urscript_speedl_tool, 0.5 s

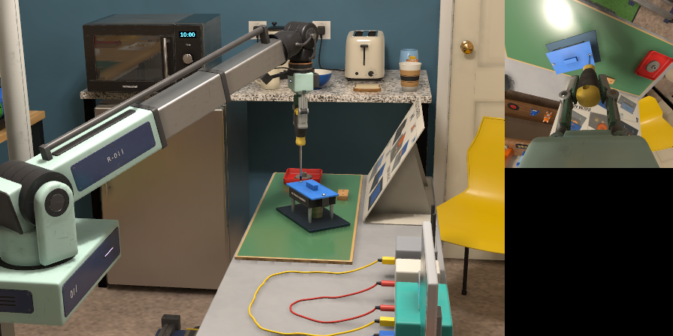R 117 516 2177, -1 100 -2, -20 2 98, 32. Base. Camera 779, -1 28 96, 100 2 0

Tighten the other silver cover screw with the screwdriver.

speedl(in_tool([0.000, 0.000, 0.000, -0.01, 0.03, 2.22]), a=5)
rq_move(255)
set_base([0.000, 0.000, 0.000])
